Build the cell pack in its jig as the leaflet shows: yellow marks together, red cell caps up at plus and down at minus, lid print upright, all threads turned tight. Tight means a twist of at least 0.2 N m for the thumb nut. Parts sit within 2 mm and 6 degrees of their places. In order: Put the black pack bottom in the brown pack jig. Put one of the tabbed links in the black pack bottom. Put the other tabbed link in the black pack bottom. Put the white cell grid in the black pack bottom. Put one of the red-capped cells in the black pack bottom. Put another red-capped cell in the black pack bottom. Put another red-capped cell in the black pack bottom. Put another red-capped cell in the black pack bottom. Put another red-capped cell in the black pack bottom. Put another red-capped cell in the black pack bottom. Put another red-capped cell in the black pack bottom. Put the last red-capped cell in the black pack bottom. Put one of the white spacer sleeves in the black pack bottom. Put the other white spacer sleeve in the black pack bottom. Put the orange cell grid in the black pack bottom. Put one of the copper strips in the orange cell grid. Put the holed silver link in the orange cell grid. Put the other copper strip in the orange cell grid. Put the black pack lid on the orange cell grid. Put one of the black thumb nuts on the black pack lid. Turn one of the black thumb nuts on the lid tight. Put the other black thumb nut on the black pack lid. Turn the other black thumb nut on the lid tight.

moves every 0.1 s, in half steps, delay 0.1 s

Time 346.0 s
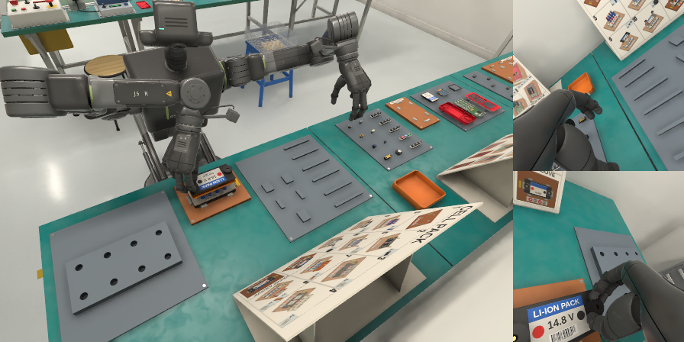C548 R465638363500600500475500403017t513531624i524561624m507564625r490543556l478541551e395579368 L573622426500600500449500586074t515498624i524409626m507409625r490460566l479461559e566618512

hold
R496498501500502500500t508522492m499488495
R496498501500508500500
R498498501500514500500
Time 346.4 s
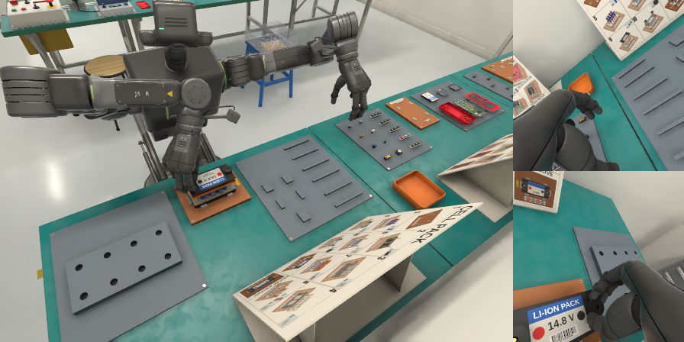C548 R465638363500600500474500403017t514531624i524561624m507564625r490543556l478541551e396579369 L573622426500600500449500586074t515498624i524409626m507409625r490460566l479461559e566618512

R498498499500518500500
R496498499500520500500
R496498501500520500500
R496498499500522500500
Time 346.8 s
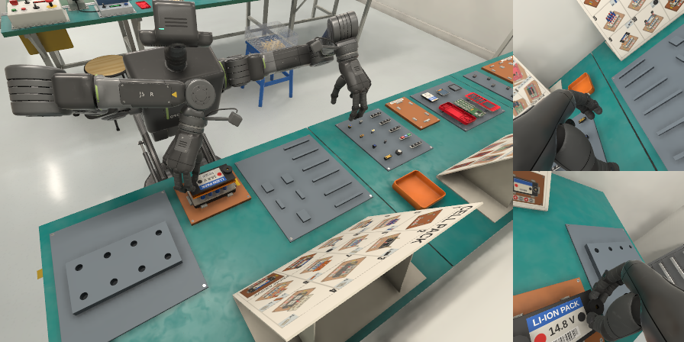C548 R465638363500600500464500407017t514531624i524561624m507564625r490543556l478541551e398579369 L573622426500600500449500586074t515498624i524409626m507409625r490460566l479461559e566618512

R496498499500522500500e519494507
R498498501500520500500t509522492
hold
hold
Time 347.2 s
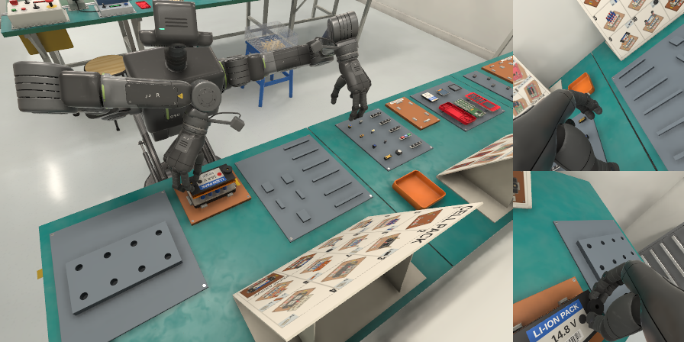C548 R465638363500600500452500412017t514531624i524561624m507564625r490543556l478541551e401578370 L573622426500600500449500586074t515498624i524409626m507409625r490460566l479461559e566618512

R496498499499502498500
hold
R496498501500502500500
R498498501
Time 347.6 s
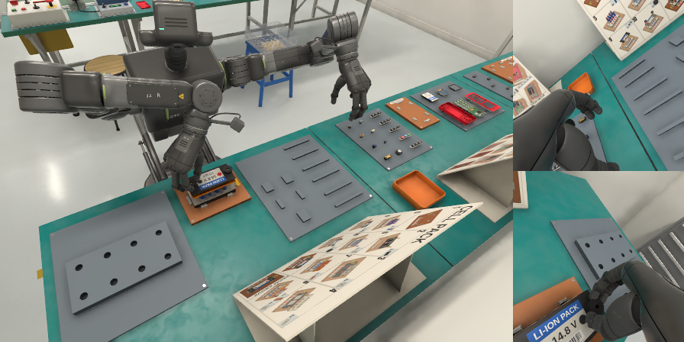C548 R465638363500600500450500413017t516531624i524561624m507564625r490543556l478541551e401578370 L573622426500600500449500586074t515498624i524409626m507409625r490460566l479461559e566618512

R498498499500504500500
R498498499500512500500
R498498501500518500500
R498498501500520500500
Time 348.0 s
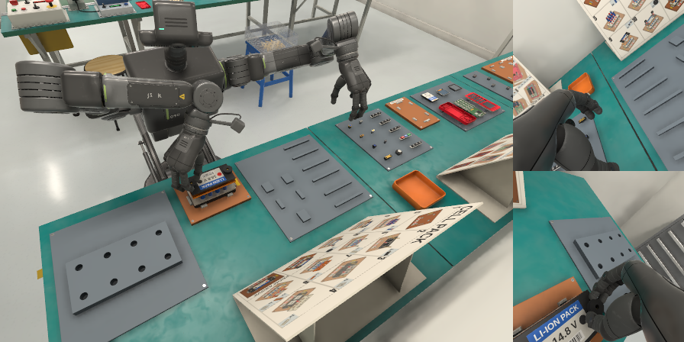C548 R465638362500600500446500416017t516531624i524561624m507564625r490543556l478541551e403578371 L573622426500600500449500586074t515498624i524409626m507409625r490460566l479461559e566618512

R496498499500518500500
R496498499500520500500
R496498501500520500500e514496507
R496498501500520500500
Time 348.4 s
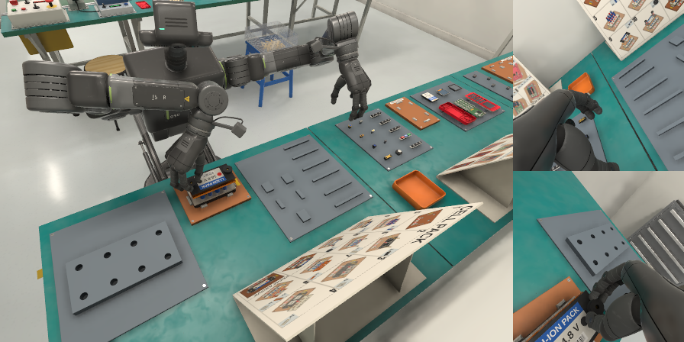C548 R465638363500600500437500422017t515531624i524561624m507565625r490543556l478541551e405578371 L573622426500600500449500586074t515498624i524409626m507409625r490460566l479461559e566618512

R496498501500520500500e516488514
R498498499500520500500e517486516
R498498499499516498500
hold
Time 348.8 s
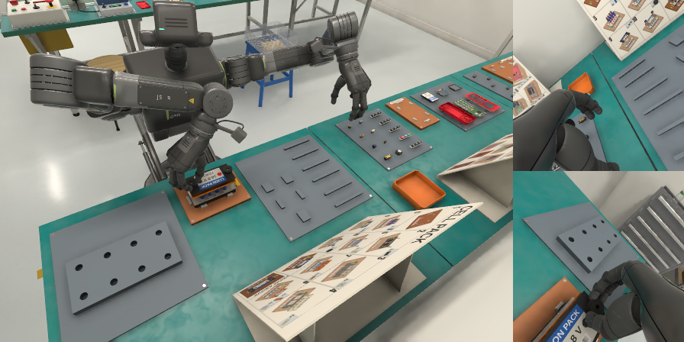C548 R465638362500600500427500432016t516531624i524561624m507565625r490543556l478541551e408575374 L573621426500600500449500586074t515498624i524409626m507409625r490460566l479461559e566618512

hold
hold
R496498501500508500500
R496498501500516500500
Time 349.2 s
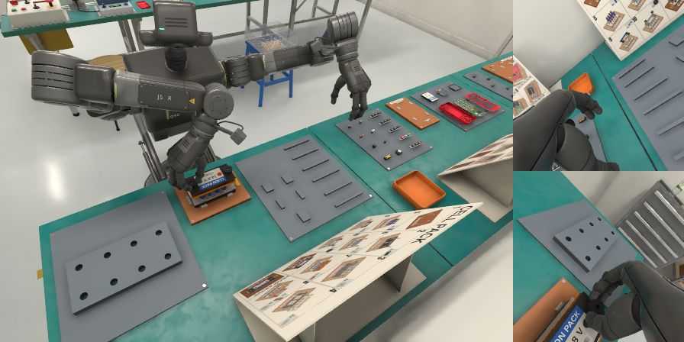C548 R465638362500600500424500434017t516531624i524561624m507565625r490543556l478541551e408575374 L573622426500600500449500586074t515498624i524409626m507409625r490460566l479461559e566618512

R498498501500520500500
R496498501500520500500
R496498499500520500500t507521492m498487494
R496498499500518500500
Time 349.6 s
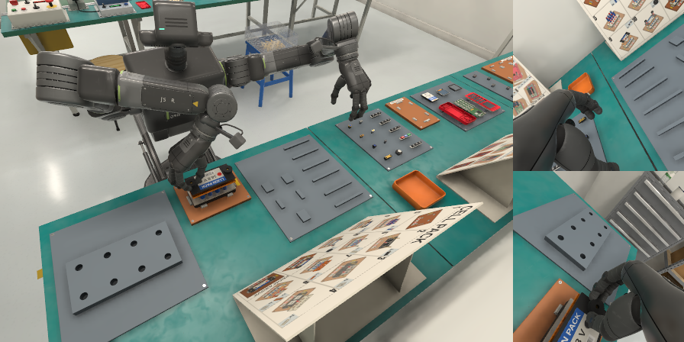C548 R465638362500600500417500445017t514531624i524560624m507565625r490543556l478541551e410576374 L573622426500600500449500586074t515498624i524409626m507409625r490460566l479461559e566618512

R496498501500520500500
R496498501500518500500e512498505
R496498501500512500500t510521493m500488495
R496498501500506500500
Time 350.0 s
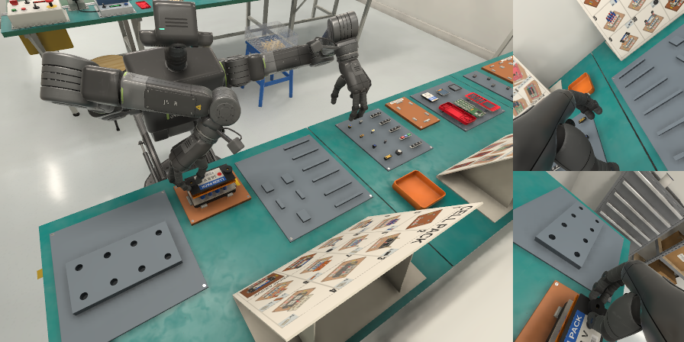C548 R465638362500600500411500454016t513532624i524560624m505564624r490543556l478541551e411575375 L573621426500600500449500586074t515498624i524409626m507409625r490460566l479461559e566618512

hold
hold
R496498501500508500500
R496498499500516500500
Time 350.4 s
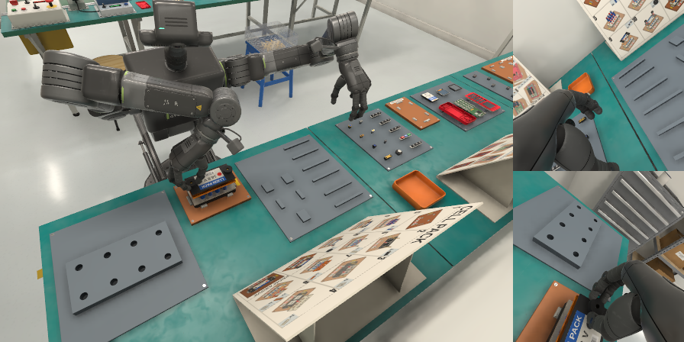C548 R465638362500600500410500456016t514531624i524561624m505564624r490543556l478541551e412576375 L573622426500600500449500586074t515498624i524409626m507409625r490460566l479461559e566618512

R496498499500520500500
R496498501500520500500
hold
Rt512521492i498493497
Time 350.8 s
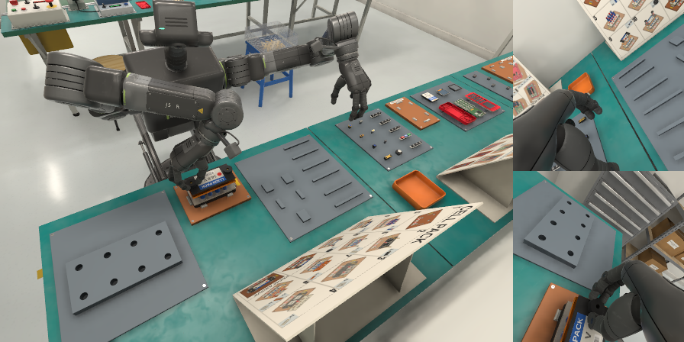C548 R465638362500600500406500466016t513531624i524560624m505564624r490543556l478541551e413576375 L573622426500600500449500586074t515498624i524409626m507409625r490460566l479461559e566618512

hold
hold
Rt504511497i499496499m500494498
Rt498500500i500499500m500501500
Rt498499500i500501500
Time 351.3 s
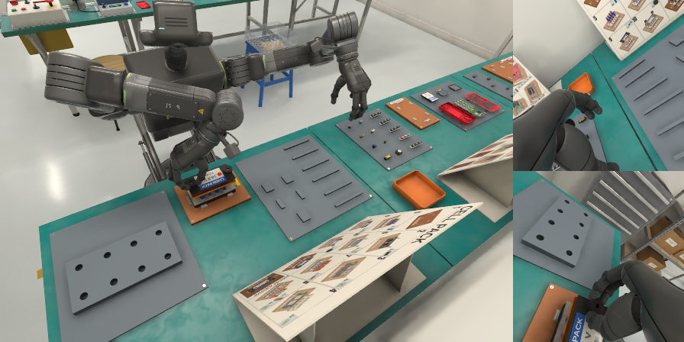C548 R465638363500600500406500466016t515531624i524561624m505564624r490543556l478541551e413576375 L573622426500600500449500586074t515498624i524409626m507409625r490460566l479461559e566618512

Rt500499500m500502500
Rt501498500i500502500m500502500
Rt501498500i500503500m500503500
Rt501491500i500510500m500508500r500499502l500500502
Rt501490500i499509501m501506501r500498506l500499503
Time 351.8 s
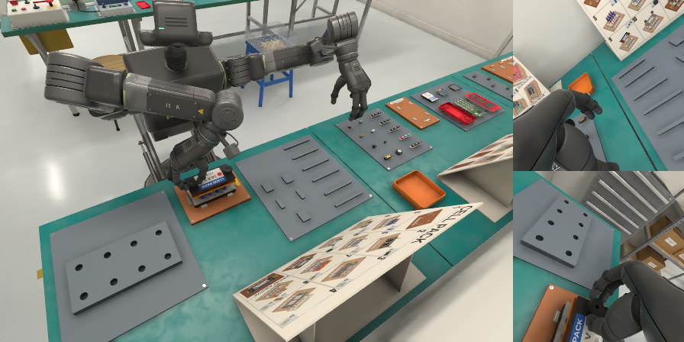C548 R465638362500600500406500466024t514527624i525565624m505568625r490543556l478541551e413576375 L573622426500600500449500586074t515498624i524409626m507409625r490460566l479461559e566618512

Rt501493500r500499505l501498506
Rt501498500l500499504
R498490501t500501500i500501500r500500502l500500503
R496476501499502498500r500500502l500500502
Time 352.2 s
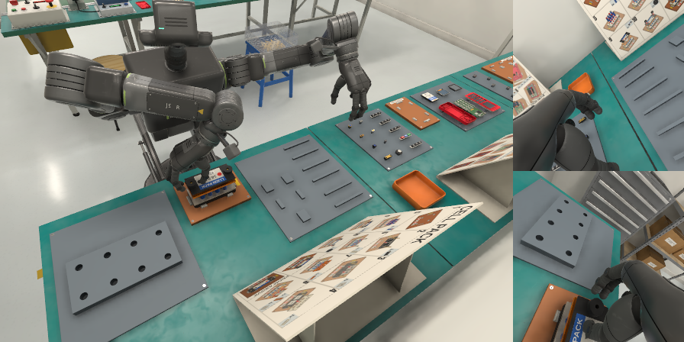C548 R465638362500600500406500466039t515519624i524573625m506573626r490541562l478540556e413576375 L573622426500600500449500586074t515498624i524409626m507409625r490460566l479461559e566618512

R496470501499484498500r500500502
R496480501500454500500r500500502l501500502
R498492501500428500500
R498498499500420500500r500500501l501500501e457494493
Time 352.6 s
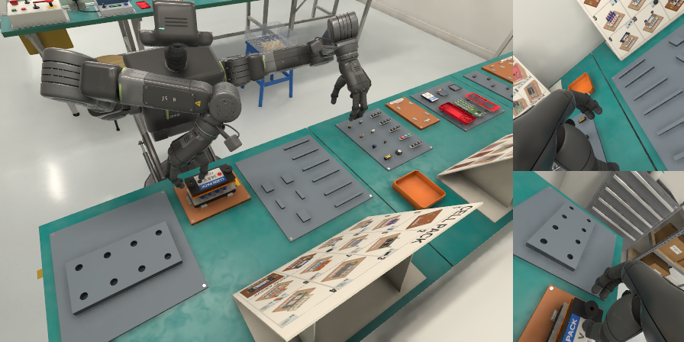C548 R465634362500600500411500454038t515520624i524573625m506573626r490541564l478540558e411575375 L573622426500600500449500586074t515498624i524409626m507409625r490460566l479461559e566618512

R493494498500430500500r500499501
R484484496500450500500
R478480494499464498500r500499501
R472480489499466498500
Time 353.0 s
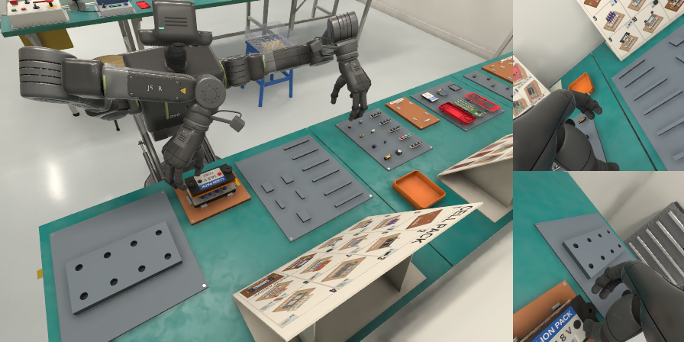C548 R463633362500600500444500417038t515520624i524573625m506573626r490540566l479540559e399574374 L573622426500600500449500586074t515498624i524409626m507409625r490460566l479461559e566618512

R468484488500464500500
R465484486500462500500
R465484486500460500500
R467486486500460500500e432514495
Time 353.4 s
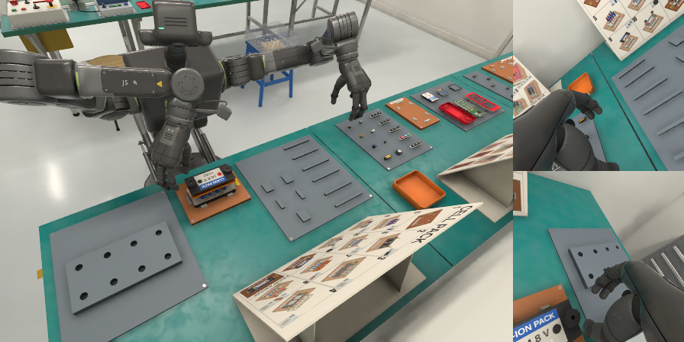C548 R458630359500600500467500406038t515520624i524573625m506573626r490540566l479540559e386576372 L573622426499600500449500586074t515498624i524409626m507409625r490460566l479461559e566618512

R468488488500462500500
R468488488500462500500
R468488488500462500500e435542482
R465488486500460500500e437550481
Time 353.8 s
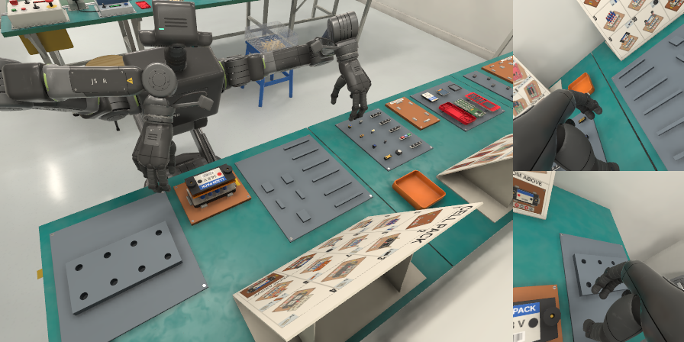C548 R452627356500600500493500400038t515520624i524573625m506573626r490540566l479540559e373580370 L573622426499600500449500586074t515498624i524409626m507409625r490460566l479461559e566618512

R465490484500460500500e438554483
R467490486499462498500e439552489
R468490488499462498500e444552492
R466492488500462500500
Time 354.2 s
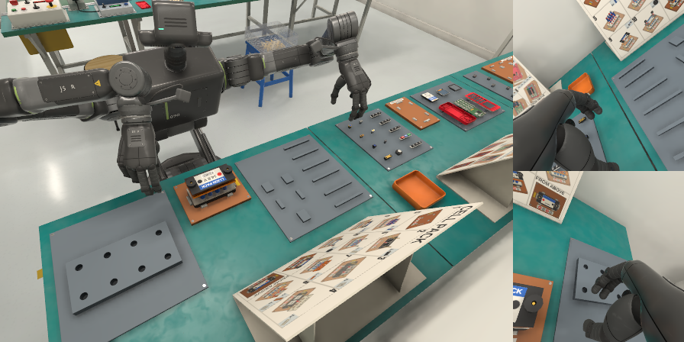C548 R446626354500600500517500402038t515520624i524573625m506573626r490540566l479540559e363588368 L573622426500600500449500586074t515498624i524409626m507409625r490460566l479461559e566618512

R468494488500464500500
R472496489500466500500
R477498492500472500500e469538500
R482500494500480500500e479534497
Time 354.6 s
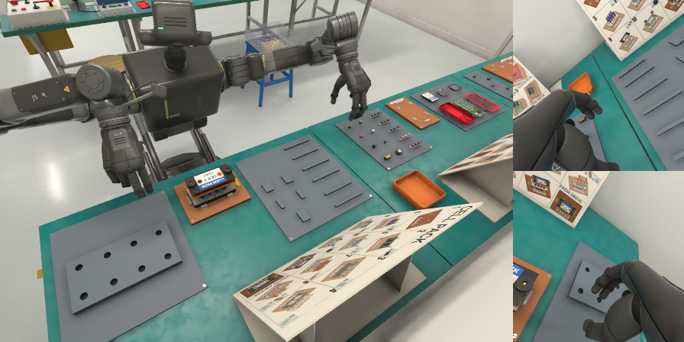C548 R440625351500600500541500409038t515520624i524573625m506573626r490540566l479540559e353597368 L573622426500600500449500586074t515498624i524409626m507409625r490460566l479461559e566618512

R489502497500488500500e487524497
hold
R498498501
hold
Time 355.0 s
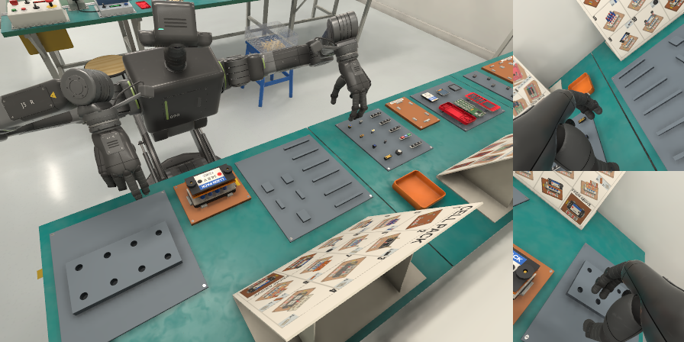C548 R438625350500600500551500414038t515520624i524573625m506573626r490540566l479540559e350602368 L573622426500600500449500586074t515498624i524409626m507409625r490460566l479461559e566618512

hold
hold
hold
hold
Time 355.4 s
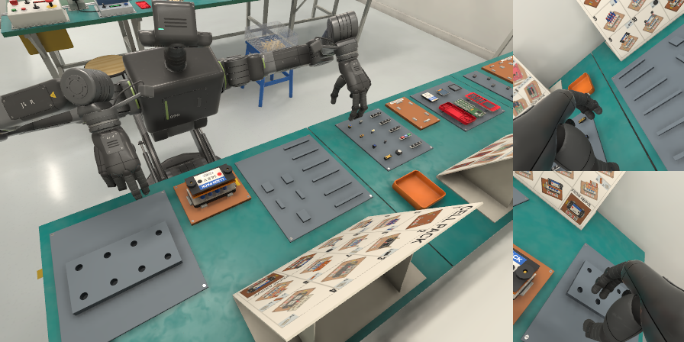C548 R438625350500600500550500414038t515520624i524573625m506573626r490540566l479540559e350602368 L573622426500600500449500586074t515498624i524409626m507409625r490460566l479461559e566618512

hold
hold
hold
hold
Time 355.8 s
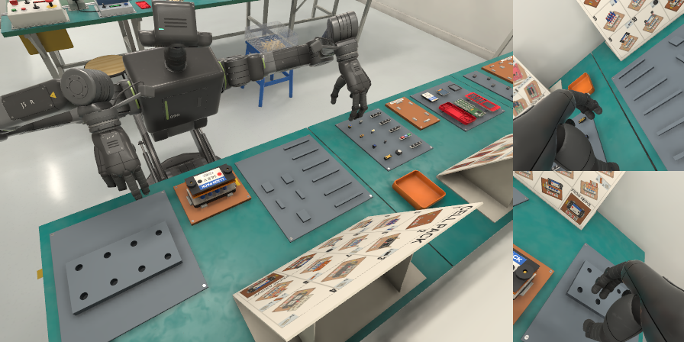C548 R438625350500600500550500414038t515520624i524573625m506573626r490540566l479540559e350602368 L573622426500600500449500586074t515498624i524409626m507409625r490460566l479461559e566618512

done
